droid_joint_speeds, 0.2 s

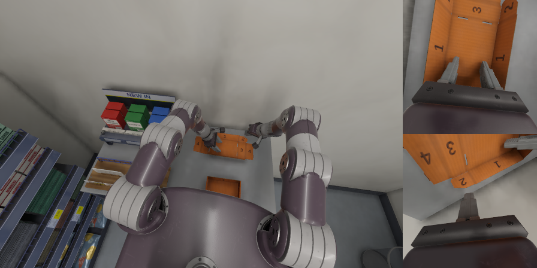R joints 4 81 4 72 -94 -26 98, 595 -129 75, 35 41 -84, -5 90 42, 0. L joints -7 83 16 60 70 32 35, 508 18 20, 6 -52 -85, -100 -5 -4, 50. Torso joints 919. Base. Camera 8 13 931, 52 11 -85, 21 -98 0

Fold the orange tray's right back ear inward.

[0.05, 0.53, -0.42, -0.55, -0.93, -0.27, 1.02, 1.00, 0.00, 0.00, 0.00, 0.00, 0.00, 0.00, 0.00, 0.47, 0.000, 0.000, 0.000, 0.00]
